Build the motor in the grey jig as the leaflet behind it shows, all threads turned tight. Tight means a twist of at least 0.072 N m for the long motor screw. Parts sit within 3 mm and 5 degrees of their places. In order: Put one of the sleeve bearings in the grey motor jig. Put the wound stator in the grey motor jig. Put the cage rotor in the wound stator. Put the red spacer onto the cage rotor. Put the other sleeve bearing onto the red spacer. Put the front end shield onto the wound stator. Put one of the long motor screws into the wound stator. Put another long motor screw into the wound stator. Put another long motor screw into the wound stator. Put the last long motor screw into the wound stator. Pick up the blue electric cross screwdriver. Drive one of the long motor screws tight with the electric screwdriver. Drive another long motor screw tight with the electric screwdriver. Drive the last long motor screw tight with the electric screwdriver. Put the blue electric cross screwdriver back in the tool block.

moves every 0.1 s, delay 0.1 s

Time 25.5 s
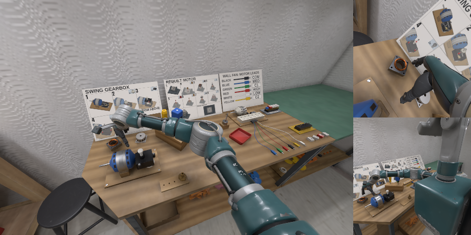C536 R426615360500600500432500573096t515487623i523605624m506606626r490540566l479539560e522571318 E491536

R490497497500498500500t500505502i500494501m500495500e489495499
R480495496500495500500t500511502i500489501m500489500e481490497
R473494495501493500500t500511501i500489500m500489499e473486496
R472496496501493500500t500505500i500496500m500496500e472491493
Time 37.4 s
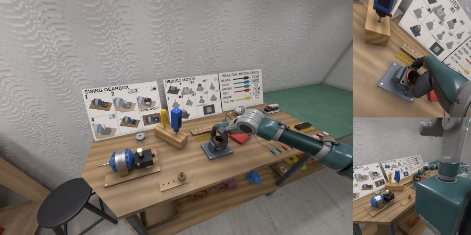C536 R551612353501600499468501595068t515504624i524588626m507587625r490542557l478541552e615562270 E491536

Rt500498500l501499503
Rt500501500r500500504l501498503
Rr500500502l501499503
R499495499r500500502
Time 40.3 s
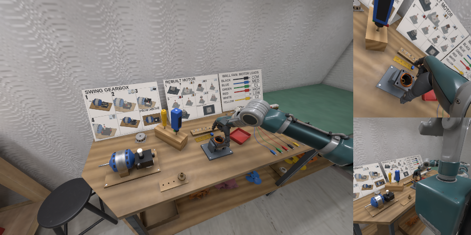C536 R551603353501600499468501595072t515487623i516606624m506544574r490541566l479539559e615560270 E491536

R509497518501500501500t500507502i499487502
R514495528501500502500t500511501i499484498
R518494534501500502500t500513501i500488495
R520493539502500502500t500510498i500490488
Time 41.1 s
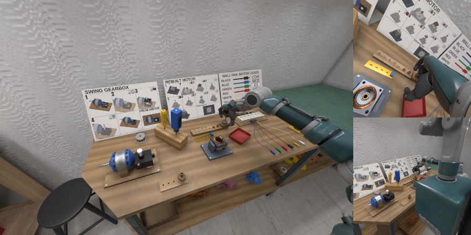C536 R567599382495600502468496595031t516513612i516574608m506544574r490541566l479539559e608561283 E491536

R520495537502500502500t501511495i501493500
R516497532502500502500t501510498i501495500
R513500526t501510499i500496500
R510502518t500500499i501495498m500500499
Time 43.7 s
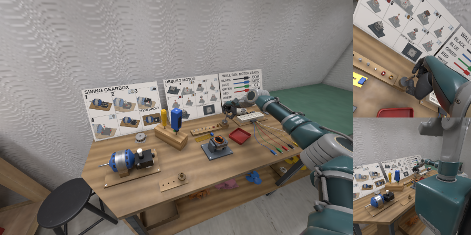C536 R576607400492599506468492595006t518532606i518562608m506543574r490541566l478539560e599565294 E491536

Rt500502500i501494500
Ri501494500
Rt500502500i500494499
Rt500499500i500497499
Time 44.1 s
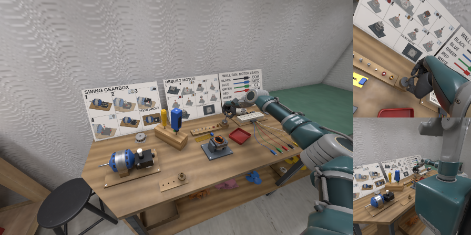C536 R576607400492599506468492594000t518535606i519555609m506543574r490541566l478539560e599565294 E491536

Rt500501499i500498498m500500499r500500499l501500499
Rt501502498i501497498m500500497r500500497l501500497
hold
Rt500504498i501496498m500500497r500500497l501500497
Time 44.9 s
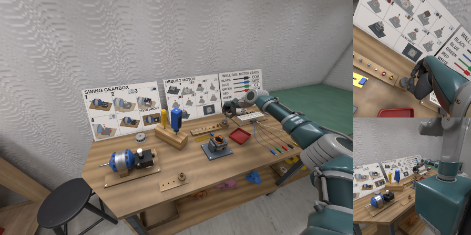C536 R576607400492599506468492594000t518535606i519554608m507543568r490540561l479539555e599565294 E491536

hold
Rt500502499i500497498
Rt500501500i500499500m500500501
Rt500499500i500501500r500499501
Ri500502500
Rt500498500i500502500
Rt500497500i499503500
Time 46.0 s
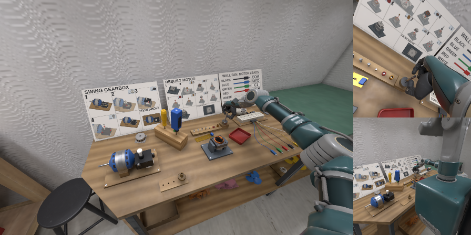C536 R576607400492599506468492595010t518529606i518564607m507543571r491541563l479538557e599565294 E491536

Rr500500502l500500502
Rm500500502r499500502
Rl500500501
Rr500500502l500500501
Rl500500501
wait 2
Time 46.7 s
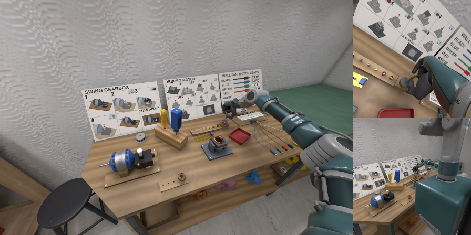C536 R576607400492599506468492595009t518530606i518564608m507543574r490541566l478539559e599565294 E491536

R500499499t500505500i501495500l501501501
R501499499
Ri500495500
Rt500502500i500495500
R499499499i500495500
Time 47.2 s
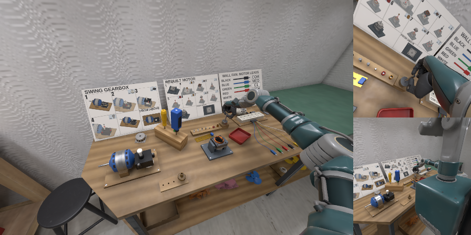C536 R577607400492599506468492595001t518534606i518558608m507543574r490541566l479539560e599565294 E491536

Rt500502500i501495500
Rt500499500i501495500
Rt500500499i500499499
Rt500503497i500497497m500501498r500500498l500500498
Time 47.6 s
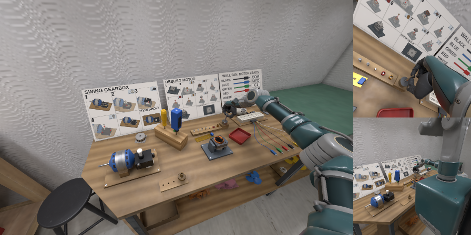C536 R577607401492599506468492595000t518534606i519554608m507543574r490541566l479539560e599565294 E491536

Rt501507496i501496496m500500497r500500497
Rm500500497l501500497
Rt501507498i501494498m500500497r500500497
Rm500500497r500500497l501500498
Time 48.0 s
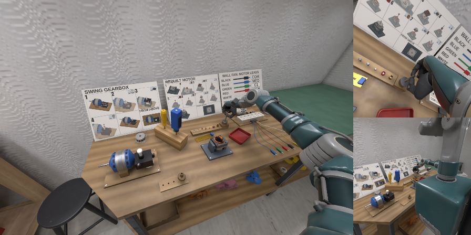C536 R577607400492599506468492595000t518536605i519554607m507543570r490540563l479539557e599565294 E491536

Ri501494497m500500497l500500498
Rm500500497r500500497l500500498
hold
R499498498m500500497r500500497l500500498
R499492498
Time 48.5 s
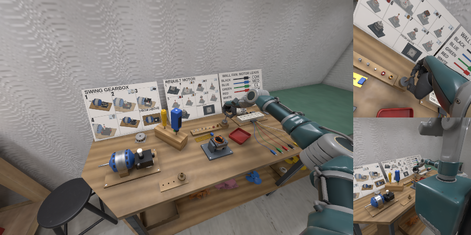C536 R577607400492599506468492595000t518536606i519554608m507544566r491540560l479540554e599565294 E491536

R499485499m500500497r499501498l500501498
R498476499
R497470496
R492470485500501500500m500501499r500501499l500501499
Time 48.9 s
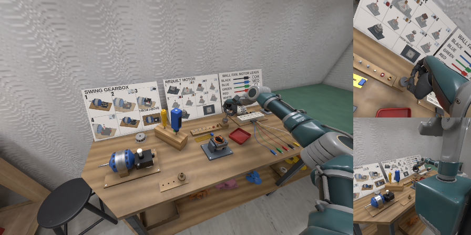C536 R576600400492599506468492594000t518536606i519554608m507544563r490541557l479540552e599562294 E491536

R486473472e518488481
R481478461500502500500
R478480456500502500500r500501499
R476484455500502500500
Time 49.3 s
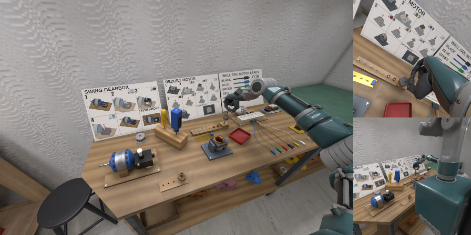C536 R570590388492599506471492595000t518536606i519554608m507545562r490542557l478541551e608558283 E491536

R475485455500502500500
R475487454500502500500
R476488453500502500500
R476490454499502500500
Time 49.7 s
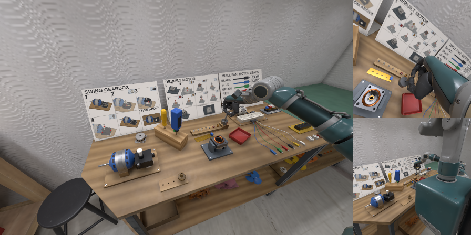C536 R560584369493599508474491596000t518536606i519554608m507545562r490542556l478541551e614557273 E491536

R477494458499502500500
R483507470
R491518483
R496522493
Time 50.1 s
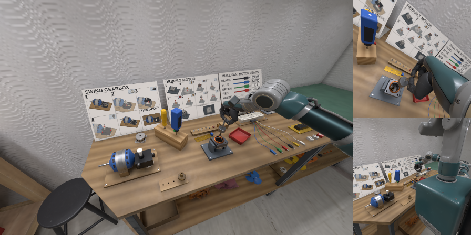C536 R553585354493599508476491597000t518536606i519554608m507545562r490542556l478541551e617558267 E491536

R498519497
R499510498
R499502499
hold
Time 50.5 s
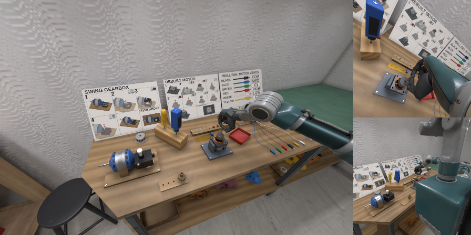C536 R552592353493599507476491597000t518536606i519554608m507545562r490542556l478541551e617558266 E491536

hold
hold
hold
hold
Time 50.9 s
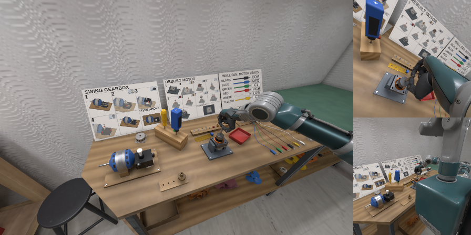C536 R552592353493599507476492597000t518536606i519554608m507545562r490542556l478541551e617558266 E491536

R499500499
R499502499501500499500
R499503499501500498500
R499504499
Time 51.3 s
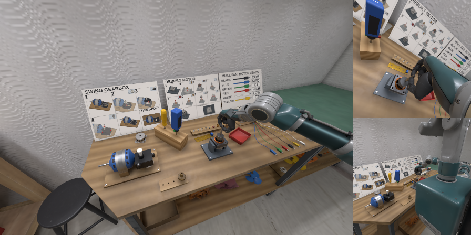C536 R552593353494600508476491597000t518536606i519554608m507545562r490542556l478541551e617559266 E491536

R498504498
R499504498
R499504499
R499504499
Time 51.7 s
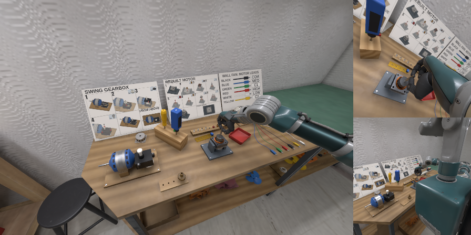C536 R552595353494600508476491597000t518536606i519554608m507545562r490542556l478541551e617559266 E491536

R499504499
R499504499
R499504499
R499504499
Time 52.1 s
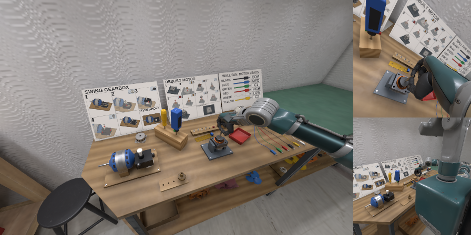C536 R552597353494600508476491597000t518536606i519554608m507545562r490542556l478541551e617559266 E491536

R499504498
R499504498
R500503499
R500503499
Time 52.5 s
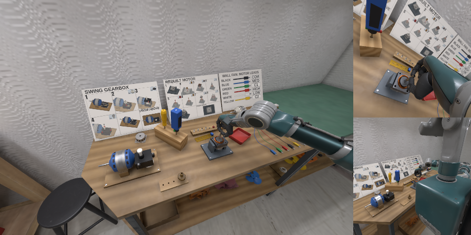C536 R552599353494600508476491597000t518536606i519554608m507545562r490542556l478541551e617560266 E491536

R499504499
R499504499
R499503499
hold
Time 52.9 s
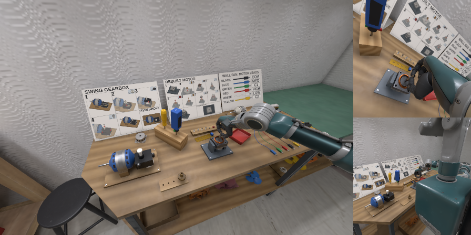C536 R552601353494600508476491597000t518536606i519554608m507545562r490542556l478541551e617560265 E491536

R499500499
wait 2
R499500498t501503499i501497498
Rt500500501i500499500
Rt500499500i500501500
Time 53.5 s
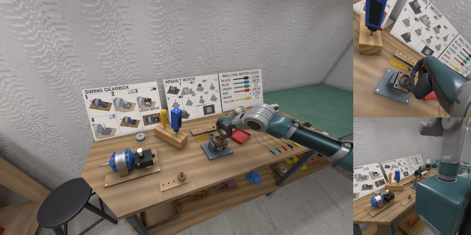C536 R552602353494600508476491597000t518535607i519555608m507545562r490542556l478541551e617560265 E491536

Rt500498500i500502500
Rt500497500i500502500
Rt500497500i499503500
Rt500493501i499509499m500499504r500500503l500499502
Rt500496500i499508500m500498507r500499504l500498505
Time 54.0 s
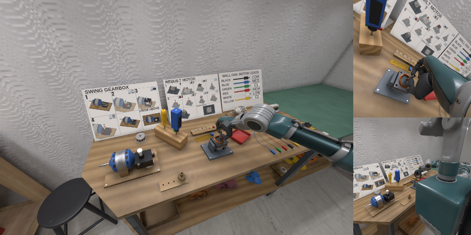C536 R552602353494600508476491597006t518531607i519560608m507544563r490542557l478541552e617560265 E491536

Rm500498507r500497504
Rm499500506r500499505
R499495499m499501505r500499505l501500502
R499488499
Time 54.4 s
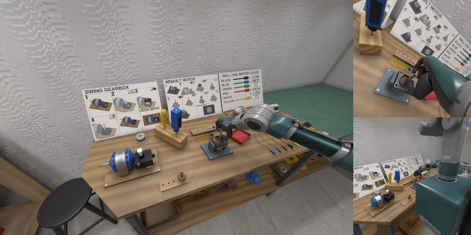C536 R552601353494600508476491597011t518528607i518565608m506543572r490540563l478539556e617560265 E491536

R500484504500499500500l500500502
R501485511500496500500r500500502l500500502
R502494522499493500500m500500501e495498514
R504507533499491501500e492499521
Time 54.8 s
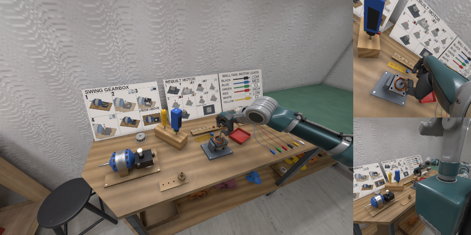C536 R553597360493600506469492595011t518528607i518565608m506543574r490540566l478539559e616560269 E491536

R505519541498489501500
R506525544498487501500
R506528544499487501500
R507528543499487501500
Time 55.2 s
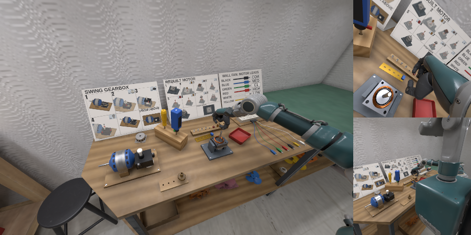C536 R556606377491600502454494589011t518528607i518565608m506543574r490540566l478539559e609562282 E491536

R506527539499488501500
R504525533499490501500
R503522524499492500500
R502518515500494500500
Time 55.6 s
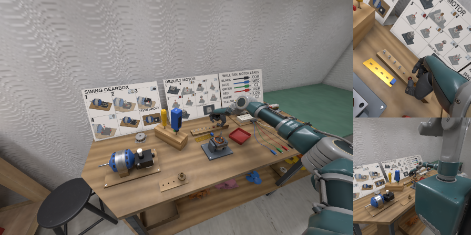C536 R558618393490599497440496580011t518528607i518565608m506543574r490540566l478539559e597568295 E491536

R500512507501496500500
hold
R499500499
R499499499500500500500
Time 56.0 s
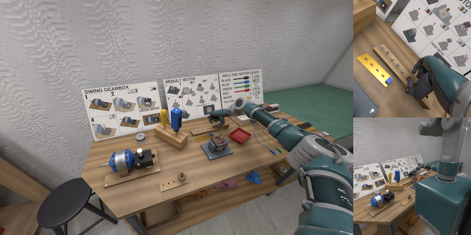C536 R559620394490599498438495578011t518528607i518565608m506543574r490540566l478539559e594570297 E491536

R499499499
hold
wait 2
R499501499
R498504500
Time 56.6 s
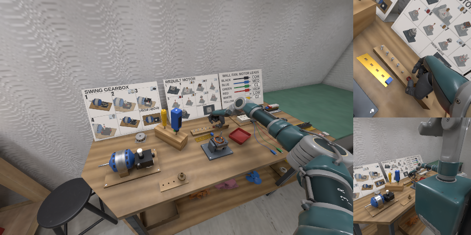C536 R559620394489599497438495578011t518528607i518565608m506543574r490540566l478539559e594570298 E491536

R498507500
R499509499
R500509498
R499507498
